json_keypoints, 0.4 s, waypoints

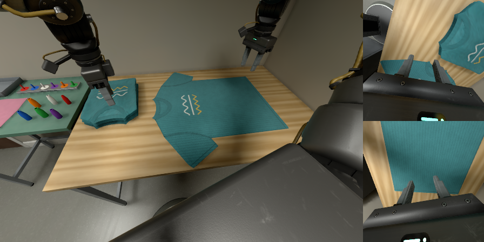R 498 -543 1052, 0 0 -100, 100 0 0, 50. L 530 47 1051, 0 0 -100, 100 -1 0, 50. Base. Head -25 51. Camera 120 -33 1333, 57 -27 -77, -42 -91 0
{"right": {"points": [497.5, -543.4, 1171.6, 462.6, -543.0, 1051.6, 532.4, -542.9, 1051.6]}, "left": {"points": [530.4, 46.8, 1171.4, 564.9, 47.1, 1051.3, 495.1, 47.5, 1051.5]}, "base": [0.0, 0.0, 0.000], "head": [-0.434, 0.884]}

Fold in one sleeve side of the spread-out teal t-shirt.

{"right": {"points": [498.2, -542.0, 1171.5, 463.3, -541.9, 1051.5, 533.1, -541.8, 1051.5]}, "left": {"points": [530.3, 47.7, 1171.4, 564.9, 47.8, 1051.3, 495.1, 48.2, 1051.5]}, "base": [-0.2, 0.0, -0.176]}
